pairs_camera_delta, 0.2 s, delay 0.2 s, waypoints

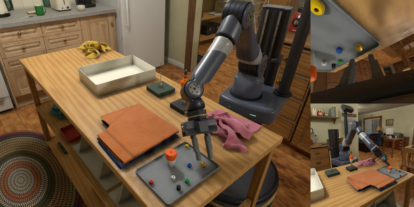R 164 175 803, 16 97 -16, 97 -13 20, 31. Base. Camera 621, 0 -85 -52

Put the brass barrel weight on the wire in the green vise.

position x=+0 y=+0 z=+0 rotation rx=+0.0 ry=-0.2 rz=+0.0 | base forward=+0 left=+0 turn_left=+0.0
